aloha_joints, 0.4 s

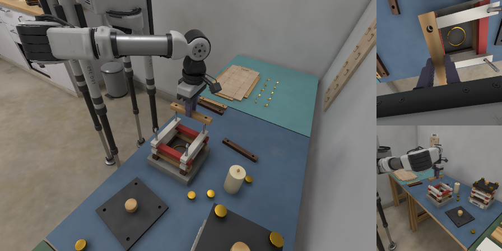R joints 63 105 -82 124 -73 88 44, 629 8 205, 0 0 -100, 31 -95 0, 21. Torso joints 653. Base. Camera 985 -347 613, -52 51 -69, 66 75 6
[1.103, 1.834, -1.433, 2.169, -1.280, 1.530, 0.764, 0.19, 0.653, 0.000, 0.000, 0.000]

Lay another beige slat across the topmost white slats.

[1.097, 1.797, -1.514, 2.192, -1.358, 1.481, 0.777, 0.12, 0.653, 0.000, 0.000, 0.000]
